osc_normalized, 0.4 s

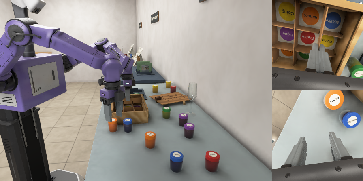R 581 -140 109, 0 0 -100, 40 92 0, 51. L 535 182 67, 0 1 -100, -36 93 0, 2. Base. Camera 857 -769 434, -26 92 -30, 96 27 -1

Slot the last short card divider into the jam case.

[0.000, 0.000, 0.000, 0.000, 0.000, 0.000, -0.09, -0.006, 0.000, -0.102, 0.000, 0.000, 0.000, 1.00, 0.000, 0.000, 0.000]
